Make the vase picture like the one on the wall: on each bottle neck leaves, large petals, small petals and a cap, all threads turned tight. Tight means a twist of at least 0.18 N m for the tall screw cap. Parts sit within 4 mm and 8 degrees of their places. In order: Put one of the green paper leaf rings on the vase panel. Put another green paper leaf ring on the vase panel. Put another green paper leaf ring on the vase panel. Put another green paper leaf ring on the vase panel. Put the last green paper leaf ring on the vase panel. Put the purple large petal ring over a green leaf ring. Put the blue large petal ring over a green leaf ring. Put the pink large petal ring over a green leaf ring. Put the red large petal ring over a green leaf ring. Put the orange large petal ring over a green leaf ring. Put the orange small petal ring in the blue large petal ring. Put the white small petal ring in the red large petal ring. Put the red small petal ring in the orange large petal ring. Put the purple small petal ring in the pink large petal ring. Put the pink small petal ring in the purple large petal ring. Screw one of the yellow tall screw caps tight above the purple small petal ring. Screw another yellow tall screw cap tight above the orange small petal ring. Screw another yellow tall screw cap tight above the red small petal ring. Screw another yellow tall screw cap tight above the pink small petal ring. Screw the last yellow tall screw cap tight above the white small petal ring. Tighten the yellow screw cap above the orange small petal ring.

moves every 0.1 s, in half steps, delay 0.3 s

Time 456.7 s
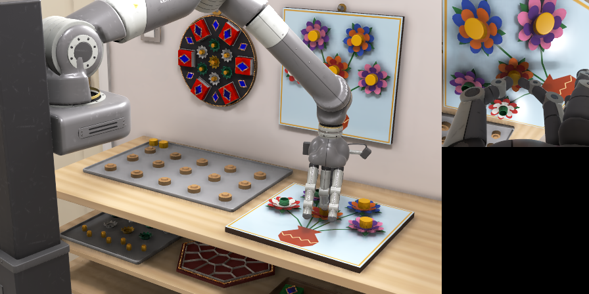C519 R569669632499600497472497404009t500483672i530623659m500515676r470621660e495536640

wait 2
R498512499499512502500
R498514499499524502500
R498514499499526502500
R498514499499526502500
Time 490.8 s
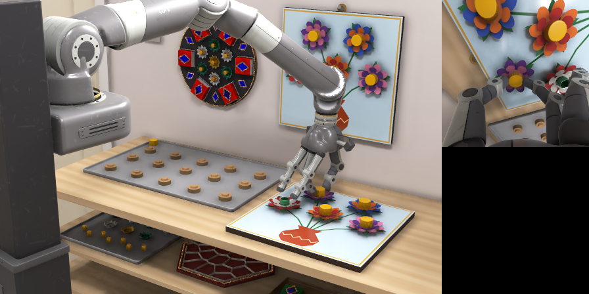C519 R570670662497600498412496453027t500474676i530615665m500525678r470611667e490547648

R500500500500528500500
R500500500500508500500
hold
hold
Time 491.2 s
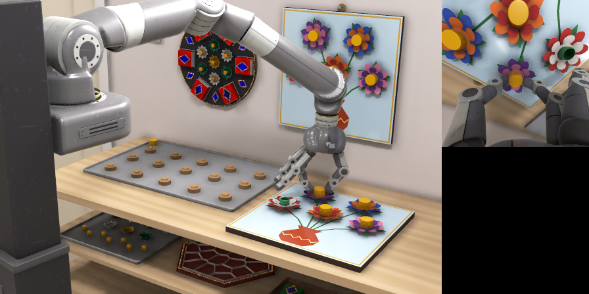C519 R570670662496600500400496504027t500474676i530615665m500525678r470611667e488550651

R499498502t500502499i500501499m500497499
R500494500500496500500t500499500i500501500m500499500
R500494500500480500500t500498500m500502500
R500496500500462500500t500497500i500501499m500503500
R498496499500434500500t500497500m500504500
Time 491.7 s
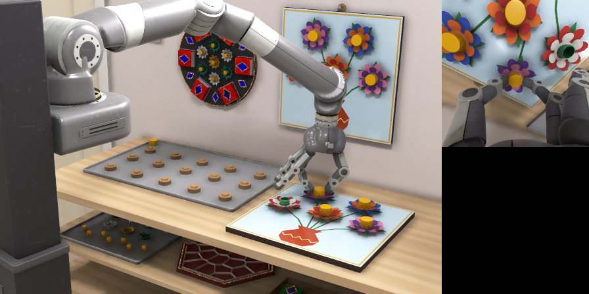C519 R570670662496600500400496505027t500474676i530615666m500525678r470611667e488551651

R499498497500410500500t500497500i500504497m500502500r500505497
R501498498500402500500i500507495r500509493
R500498500500400500500i500507494r500509493
R500500500500400500500i500505495
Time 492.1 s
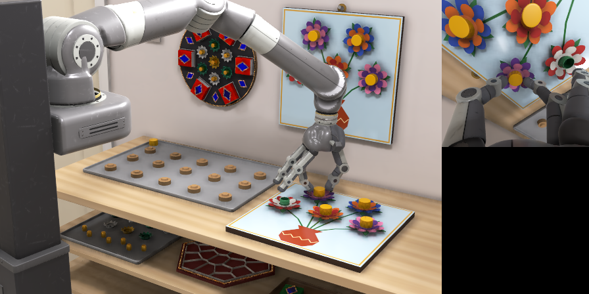C519 R570669662497600499403496474033t500471676i530615665m500528678r470611667e489548650

R501500498501402498500i500504496
R500500500500400500500r500505496
R500498500500400500500i500503497r500505496
R500500500500402500500i500503497r500505496
